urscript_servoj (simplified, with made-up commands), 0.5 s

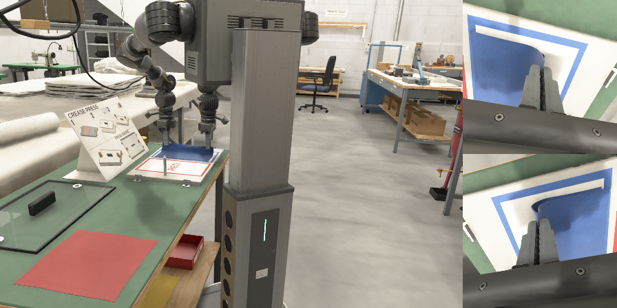R joints 76 -2 -125 86 -55 -12 125, 420 -28 62, 0 0 -100, -82 58 0, 3. L joints 75 10 -119 69 -56 -3 26, 540 139 63, 0 0 -100, 82 -58 0, 3. Torso joints 926. Base. Camera -1067 554 553, 86 -41 -31, -42 -91 3
right: servoj([1.3232, -0.0426, -2.1750, 1.5033, -0.9671, -0.2079, 2.1748])
right: rq_move(249)
left: servoj([1.3128, 0.1741, -2.0750, 1.1993, -0.9717, -0.0457, 0.4590])
left: rq_move(248)
set_torso([0.926])
set_base([0.000, 0.000, 0.0000])

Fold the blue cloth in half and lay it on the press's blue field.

right: servoj([1.2593, -0.0091, -2.1684, 1.3595, -0.9342, -0.1873, 2.0198])
right: rq_move(235)
left: servoj([1.2451, 0.0483, -2.1145, 0.9074, -0.9335, 0.0629, 0.3538])
left: rq_move(237)
set_torso([0.927])
